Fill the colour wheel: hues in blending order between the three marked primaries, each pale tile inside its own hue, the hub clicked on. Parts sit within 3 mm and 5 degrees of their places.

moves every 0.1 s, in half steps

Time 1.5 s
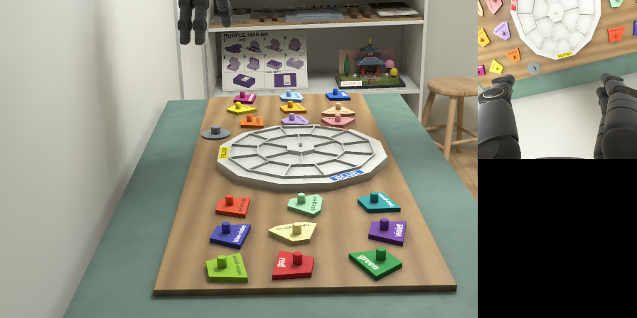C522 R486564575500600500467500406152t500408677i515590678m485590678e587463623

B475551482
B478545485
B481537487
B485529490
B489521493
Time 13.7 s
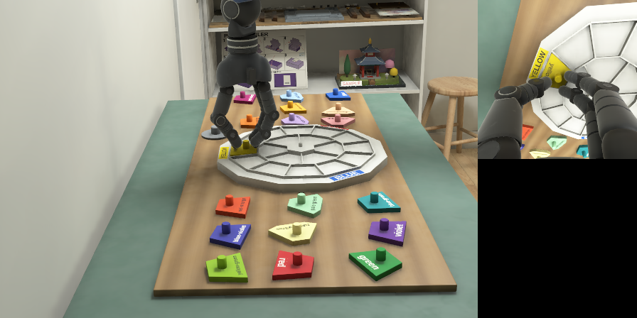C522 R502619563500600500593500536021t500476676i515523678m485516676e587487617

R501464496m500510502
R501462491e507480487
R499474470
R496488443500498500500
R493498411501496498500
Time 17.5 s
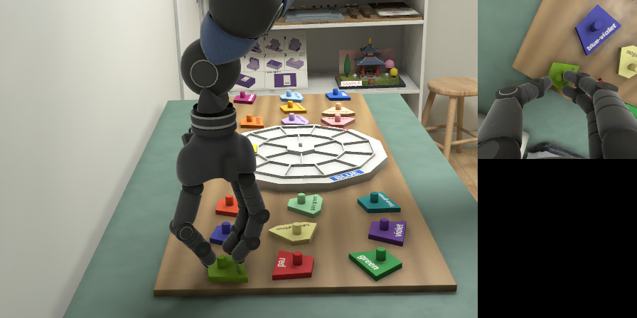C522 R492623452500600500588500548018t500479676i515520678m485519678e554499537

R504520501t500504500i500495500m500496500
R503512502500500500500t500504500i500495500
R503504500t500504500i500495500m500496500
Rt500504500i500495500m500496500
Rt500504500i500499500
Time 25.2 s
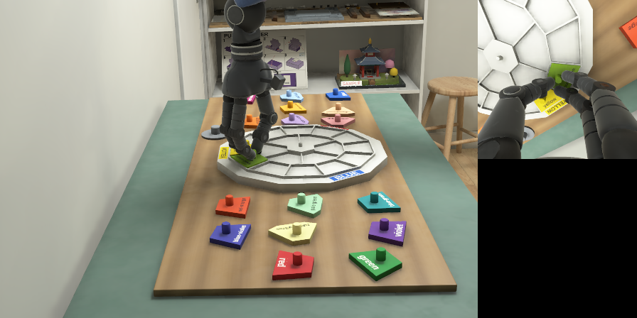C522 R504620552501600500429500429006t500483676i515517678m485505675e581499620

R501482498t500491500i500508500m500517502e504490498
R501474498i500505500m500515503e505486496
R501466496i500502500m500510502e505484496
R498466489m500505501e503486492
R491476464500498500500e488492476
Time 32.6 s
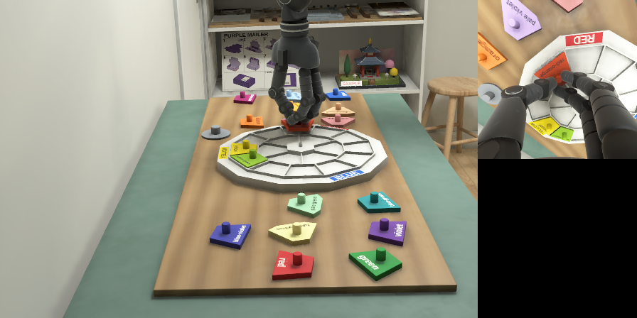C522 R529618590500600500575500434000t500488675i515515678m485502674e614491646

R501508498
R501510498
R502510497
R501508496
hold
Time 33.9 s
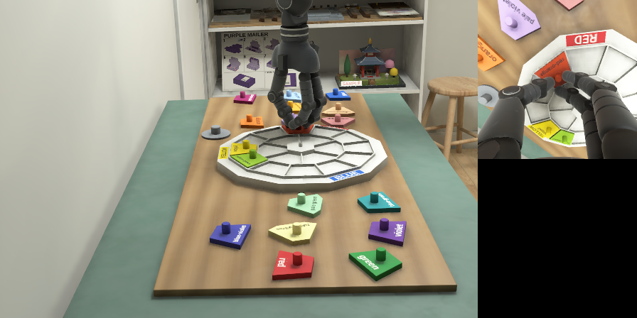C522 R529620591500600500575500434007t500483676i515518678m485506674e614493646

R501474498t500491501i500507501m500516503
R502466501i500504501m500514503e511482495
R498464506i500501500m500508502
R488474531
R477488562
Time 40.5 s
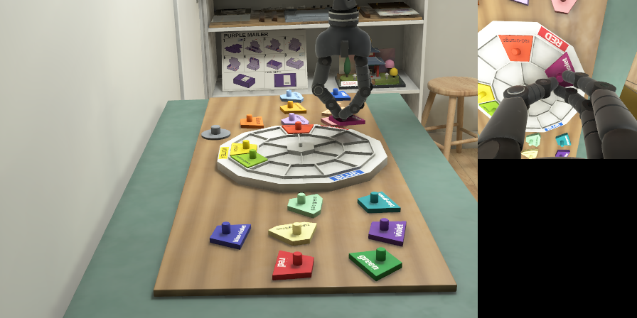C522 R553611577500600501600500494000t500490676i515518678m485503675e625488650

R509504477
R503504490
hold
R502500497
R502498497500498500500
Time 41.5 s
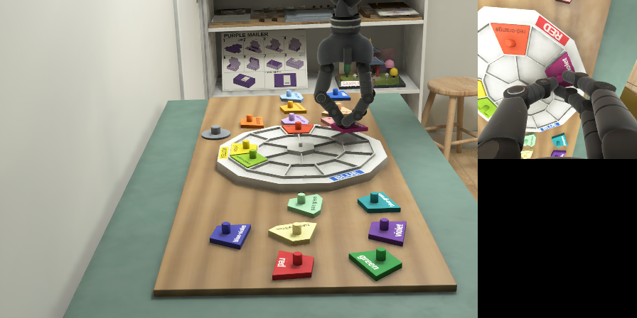C522 R553615575500600500600500497000t500490676i515518678m485503675e623490650

R501516496
R502510497
R502504497
hold
R500498497
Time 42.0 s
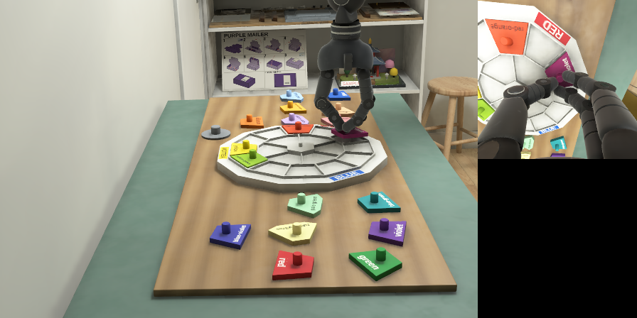C522 R553617575500600500600500498000t500490676i515518678m485503675e621492650

Rt500510496i500486495
hold
R501498498
R501502498
R500506497500502500500
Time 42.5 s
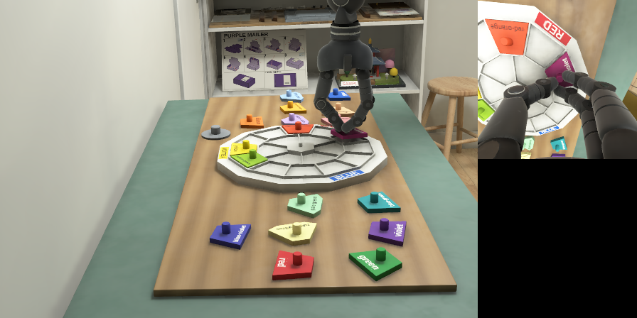C522 R553618575500600500600500498000t500490676i515517678m485503675e621492650

R500510497
R501512498
R502510497e496504499
R502506497
R500502497502500501500
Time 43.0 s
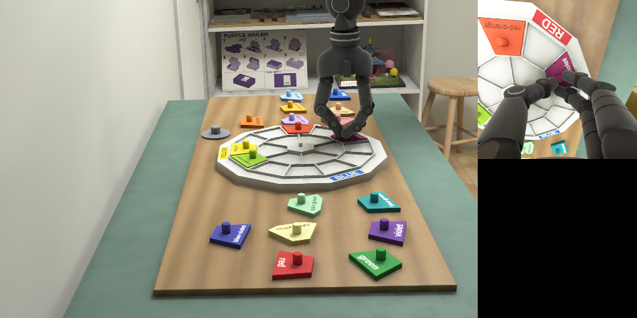C522 R553621575500600500600500497000t500490676i515517678m485503675e620493650

hold
hold
R501498498t500505498i500493497m500498499
Rt500499500i500499500m500499500
R500496497t500498500i500502500m500502500
Rt500497500i500503500m500503500
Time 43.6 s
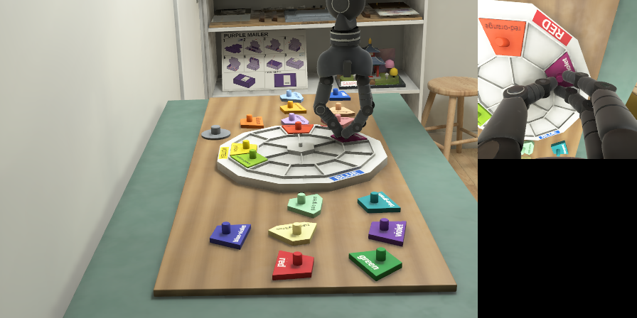C522 R553620575500600500600500497000t500488676i515518678m485504675e620493650

R501494496t500497500i500504500m500505500
R502490497t500490500i500508500m500512501
R501484498t500488500i500508500m500515502
R501476498i500504500m500514502
R501468498i500499500m500509502
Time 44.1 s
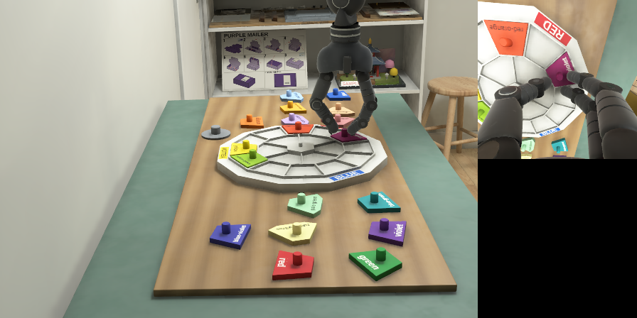C522 R553618575500600500600500497024t500477676i515527678m485518677e621492650

R502464504i500497500m500505501
R503476527
R507490555500498500500e545508527
R510498589e564516538
R511496611500496500500e576522545
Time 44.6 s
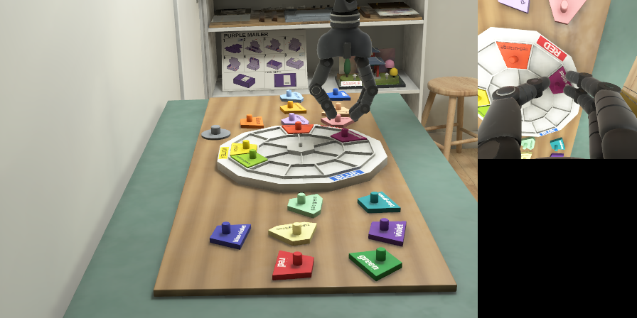C522 R554613586500600500600500498026t500475676i515524678m485523678e631491655

R512496624e581528546
R513496625503496500500e576528542
R512496624503496500500e572528537
R512494627503496500500e568526532
R512496627e563526528
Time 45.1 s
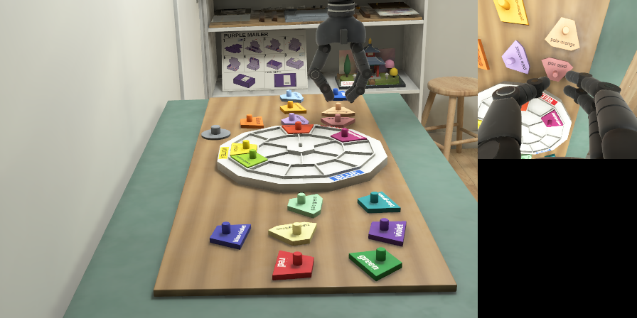C522 R557613620500600499600500502026t500475676i515524678m485523678e652498665

R514496628504498501500e557526524
R512496627504496501500e550524519
R512496624503496500500e543522516
R512500624503496500500e534522515
R510504616e525520513
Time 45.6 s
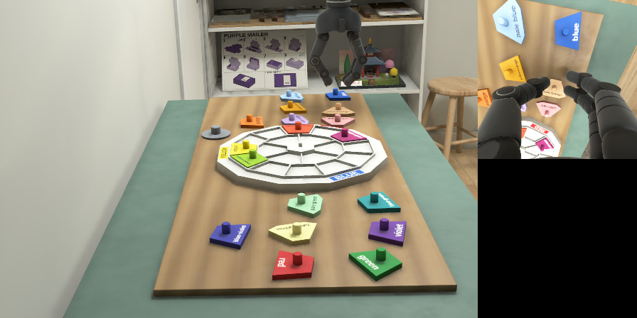C522 R560613655500600499600500505026t500475676i515524678m485523678e665504671

R508514595504498501500e515520511
R507522572e509520509
R504518542
R502510521
R501504506503498500500
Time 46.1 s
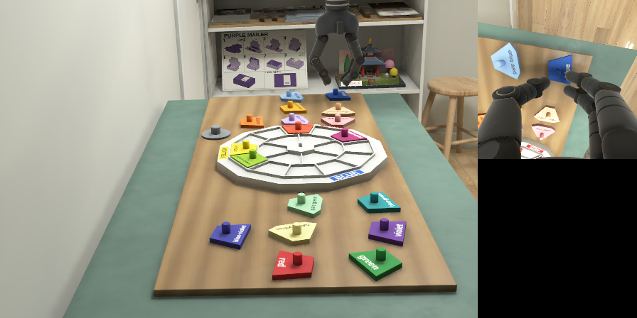C522 R562618671500600500600500506026t500475676i515524678m485523678e668508672

R501502498
hold
hold
hold
R500504497t500504500i500495500m500496500
R497514498
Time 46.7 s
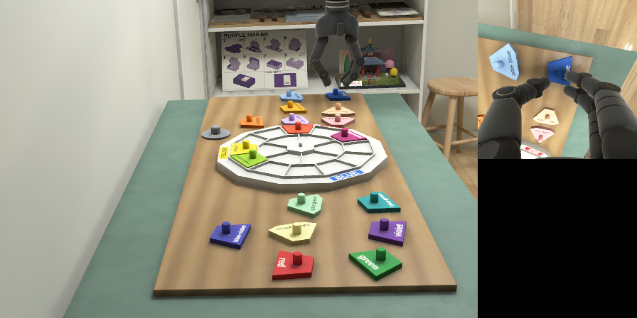C522 R562619672500600500600500507025t500476676i515523678m485523678e668508673

R497524498499500502500t500504500i500495500m500496500
R497526498t500504500i500495500m500495500
R500520497t500504500i500495500
R502512497t500504500i500495500m500496500
R502506497t500504500i500494500m500495500
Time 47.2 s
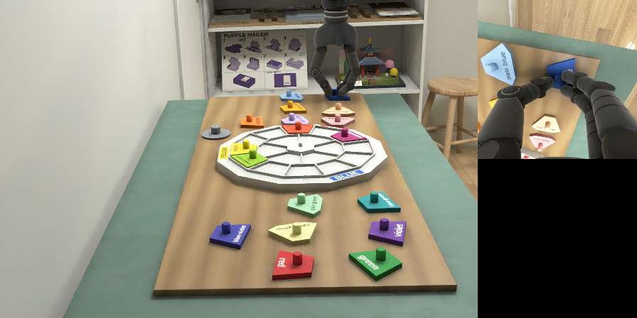C522 R561625672500600500600500507011t500482676i515516678m485516678e667511674

Rt500504500
Rt500504500i500499500m500496500
Rt500499500m500495500
Rm500495500
Rm500495500
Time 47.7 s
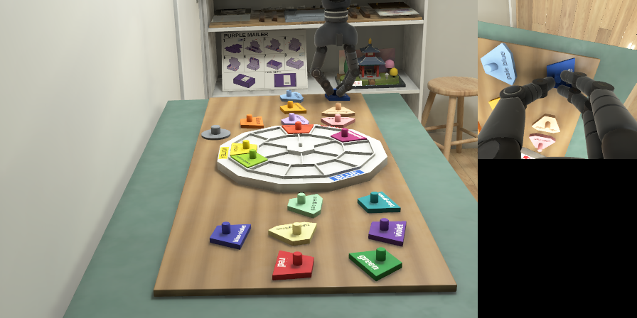C522 R561625672500600500600500507005t500484676i515515678m485510678e667511674

R501502498t500503499i500498499m500500499
Rt500509497i500494498m500498498
Rt500514495i500490496m500495497
R501500498m500493497
R502498497i500489496
R502494497
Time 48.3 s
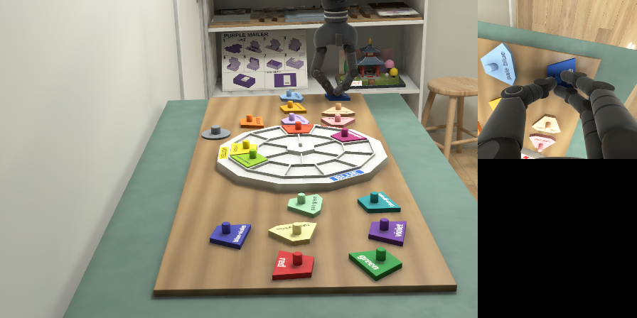C522 R561625672500600500600500507000t500487675i515515677m485503675e666511674

R503484500i500488496
R502470497
R501444491500502500500e503478492
R498426479500506500500e501468488
R492436450500514500500e491472489
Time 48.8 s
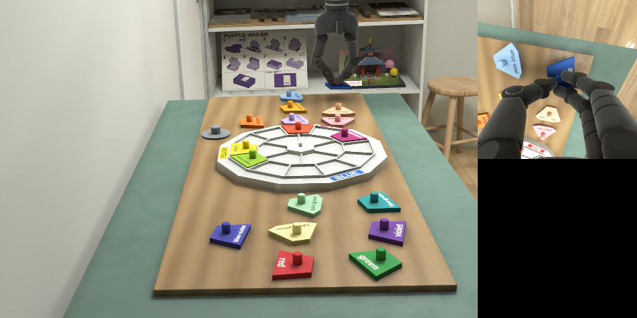C522 R561615670499600500600501505000t500488675i515515678m485503675e668507672

R488458417501522498500e480480490
R483480390501528498500e467484488
R481492373498534499500e459486488
R480498367497536500500e451488487
R479498364497538500500e444488485
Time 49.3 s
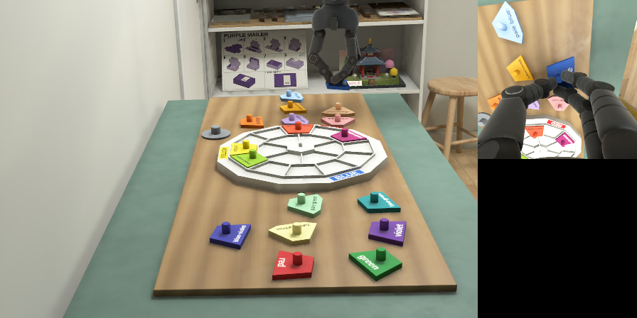C522 R556610642500600501598501478000t500488675i515515678m485503675e659501668

R481498366498536499500e441486482
R479498364497536500500e435488478
R479498364499536502500e430486474
R481498363497538500500e423486469
R478496363497538500500t500509496i500486495m500498499e420488464
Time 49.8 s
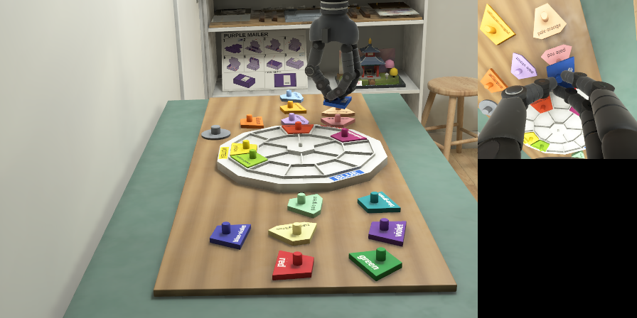C522 R552610610500600501587501450000t500488675i515515678m485503675e640495660

R478498366497536500500e418490460
R478498366497536500500e414490455
R479498364497536500500e413490450
R479500364497536500500e413494447
R479498364497538500500e410496440
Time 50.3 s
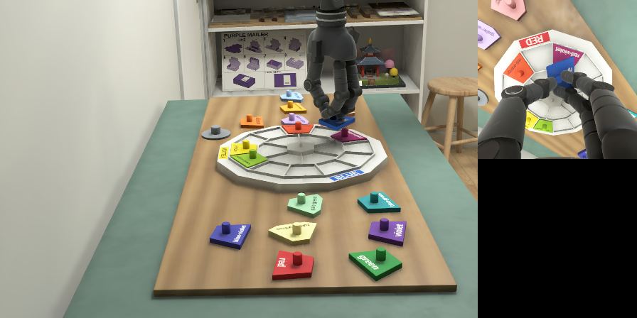C522 R545610572500600501562501422000t500488675i515515678m485502674e616490646

R481498366497536500500e411498436
R481500373497534500500e417500433
R484504392497530500500e429506441
R488508417497522500500e446510456
R492506450499514502500
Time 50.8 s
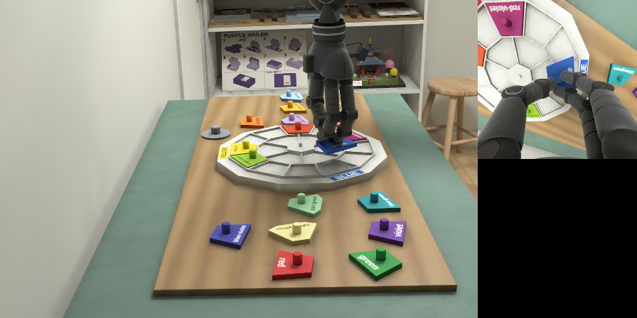C522 R541611542500600501537501407000t500488675i515515678m485502674e595489628

R496506475
R500502490
R501502496497500500500
hold
hold
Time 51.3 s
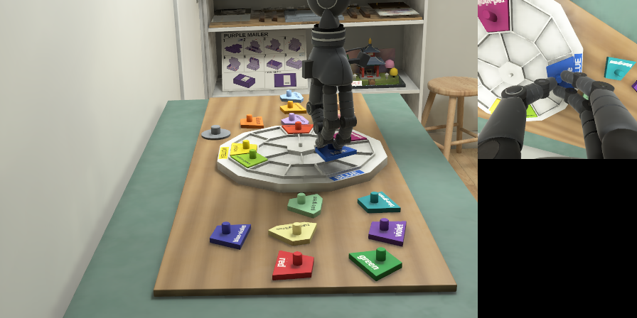C522 R540613539500600500535500406000t500488675i515515678m485502674e593490627

hold
R502504497500504500500
R505512496500508500500
R504516498
R503514500
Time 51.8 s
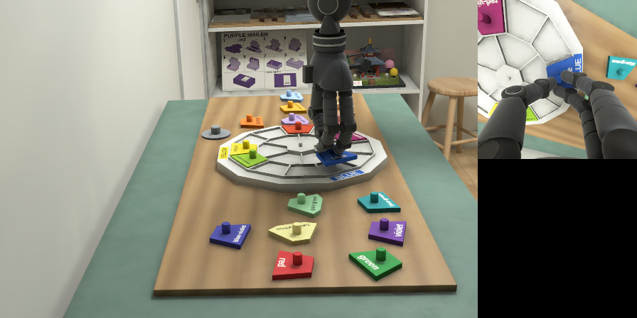C522 R541616539500600500531500405000t500488675i515515678m485502674e592492627

R501510498
R502506497
hold
hold
hold
R501502498502502501500
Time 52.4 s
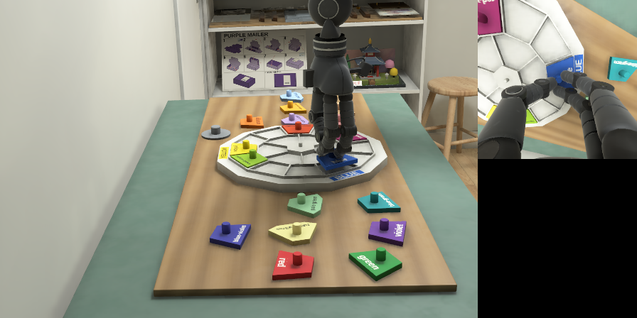C522 R541617539500600500531500405000t500488675i515515678m485502674e591493628

R502506501
R503510500
R501512498
R501510498
R501508498
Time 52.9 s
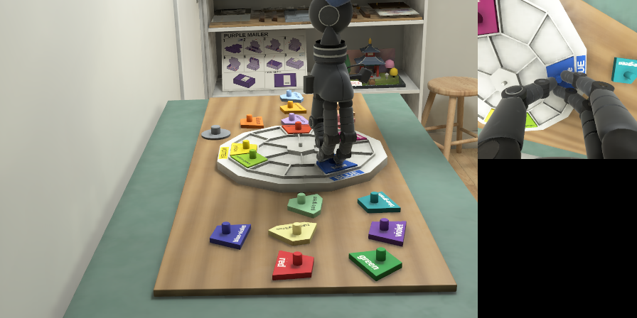C522 R541620539499600500531500405000t500488675i515515678m485502674e590495628

hold
hold
Rt500507497i500490496
R501498496t500502499i500497499m500499500
Rt500499500i500501500m500501500
R501496498500500500500t500498500i500502500m500503500
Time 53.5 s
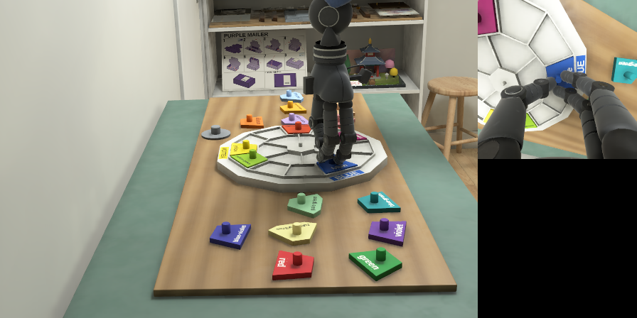C522 R541620539500600500531500405000t500487676i515515678m485502674e590495628

R501494498t500497500i500503500m500504500
R501490498t500496500i500504500m500505501
R502482497t500490500i500510500m500515502
R502474497i500507500m500516503e510484497
R502468494i500504500m500514502
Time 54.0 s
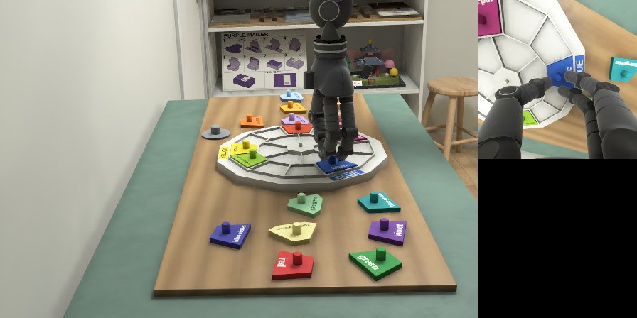C522 R541617539500600500531500405019t500478676i515524678m485515676e591493628

R502466487t500497501m500508502
R506478460500496500500m500504501
R513490428501494498500
R520498394501490498500e448490428
R525498373500488500500m500501500e441488414
